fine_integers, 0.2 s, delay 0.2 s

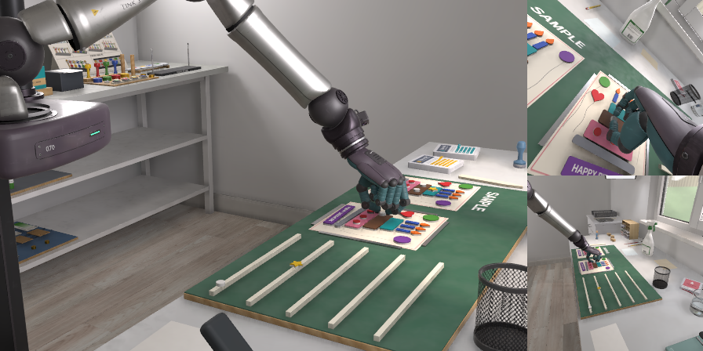R 617 356 774, 0 0 -100, 99 -17 0, 3, tips 18 33 107, 19 57 108, 6 45 64, -10 41 58, -21 41 52. Camera 871 -883 1216, -36 89 -28, 93 37 -1
61675,35556,77423,24007,20208,8,290,1774,3284,10712,1857,5678,10845,647,4470,6402,-968,4139,5770,-2135,4131,5249

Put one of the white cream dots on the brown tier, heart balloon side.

61691,35965,76660,23999,20224,55,0,1776,3631,10506,1908,5246,10621,646,4427,6429,-975,4156,5747,-2115,4096,5305
